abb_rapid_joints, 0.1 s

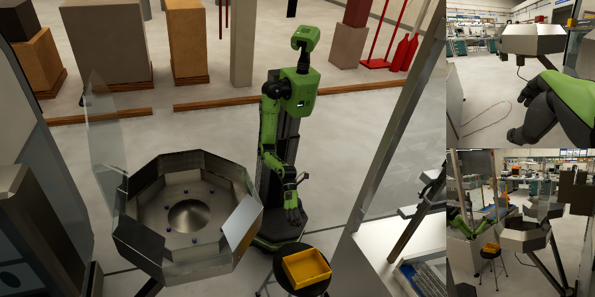R joints 20 9 92 -54 53, 668 -222 1048, 51 33 -79, 73 -65 19, 51, tips 15 14 124, 21 80 125, 4 80 125, -12 80 121. Torso joints 855. Camera 1379 -743 2072, -78 18 -61, 22 97 0
MoveAbsJ [20.1,9.5,92.3,-54.2,52.6], vmax, fine, tool0;
g_MoveTo 51.1;
Set_thumb [15.1,13.7,124.4];
Set_index [21.0,79.6,124.9];
Set_middle [4.0,80.0,125.1];
Set_ring [-12.2,80.2,121.2];
Set_torso [855.0];

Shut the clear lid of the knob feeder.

MoveAbsJ [21.1,12.8,100.2,-62.7,56.0], vmax, fine, tool0;
Set_thumb [15.3,13.6,123.6];
Set_index [21.0,79.8,124.9];
Set_middle [4.0,80.1,125.0];
Set_ring [-12.1,80.4,121.2];
